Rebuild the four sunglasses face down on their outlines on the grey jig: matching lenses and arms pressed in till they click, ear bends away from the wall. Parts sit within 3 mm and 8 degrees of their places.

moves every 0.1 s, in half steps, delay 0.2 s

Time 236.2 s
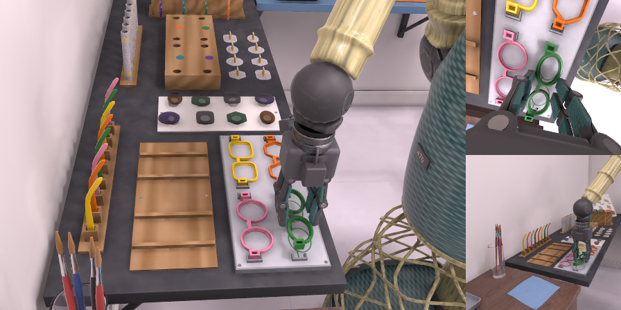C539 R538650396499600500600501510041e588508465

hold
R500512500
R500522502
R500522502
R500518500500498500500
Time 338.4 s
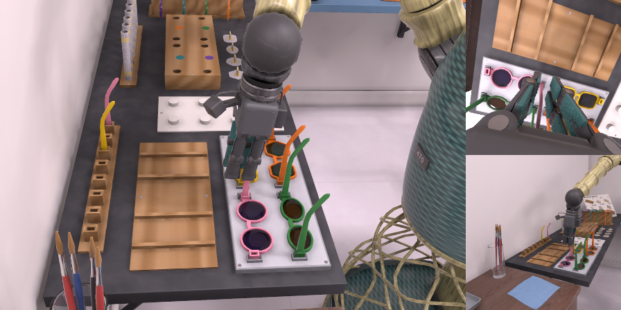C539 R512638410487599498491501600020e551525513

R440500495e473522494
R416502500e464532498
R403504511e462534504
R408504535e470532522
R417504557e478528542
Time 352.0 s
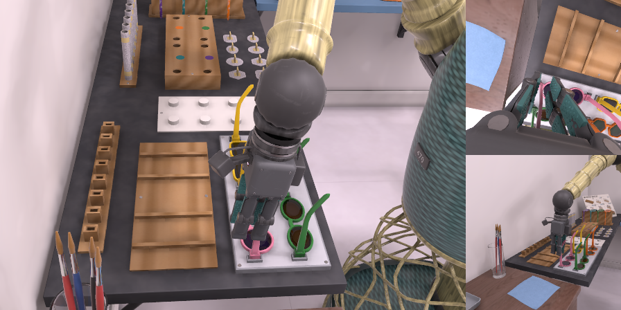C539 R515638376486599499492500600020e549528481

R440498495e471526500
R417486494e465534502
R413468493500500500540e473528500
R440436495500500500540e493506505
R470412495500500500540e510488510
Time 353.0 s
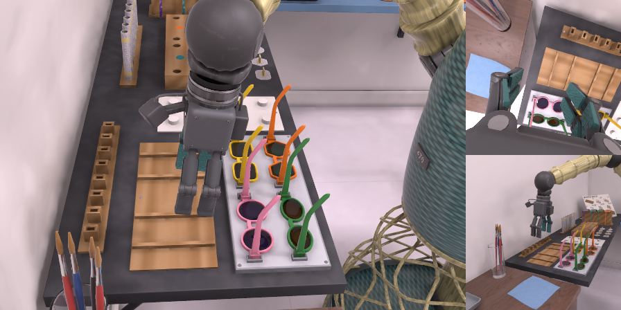C539 R494617374486599499492500600080e545531483

hold
hold
hold
hold
hold
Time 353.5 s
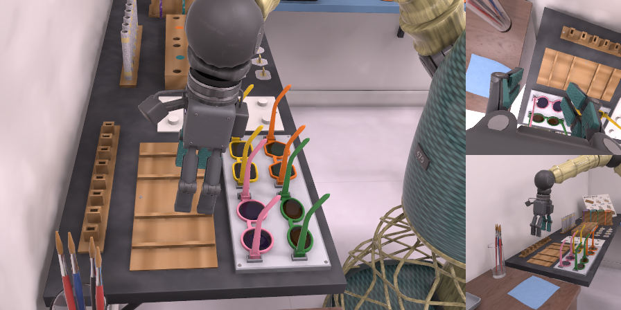C539 R494617374486599499492500600080e545531483

hold
hold
hold
hold
hold
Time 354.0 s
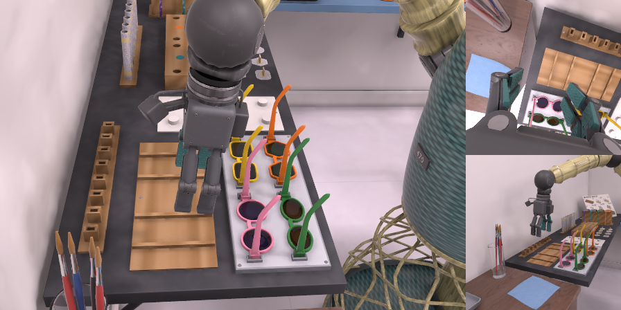C539 R494617374486599499492500600080e545531483

done
